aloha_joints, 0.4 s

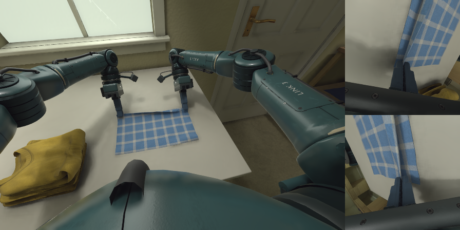R joints 86 14 -106 42 -60 113 -60, 483 -166 825, -67 1 -74, 74 0 -67, 3. L joints 87 5 -107 36 119 -106 -59, 510 104 824, -54 0 -84, -84 1 54, 2. Torso joints 303. Base. Head -14 49. Camera 105 -19 1228, 64 -16 -75, -24 -97 0
[1.524, 0.086, -1.861, 0.635, 2.074, -1.856, -1.031, 0.02, 1.500, 0.245, -1.851, 0.740, -1.043, 1.965, -1.053, 0.02, 0.303, 0.000, 0.000, 0.000, -0.239, 0.847]

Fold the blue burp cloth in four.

[1.546, 0.135, -1.856, 0.744, 2.058, -1.796, -0.982, 0.13, 1.537, 0.320, -1.845, 0.914, -1.078, 1.854, -0.983, 0.14, 0.303, 0.000, 0.000, 0.000, -0.241, 0.847]
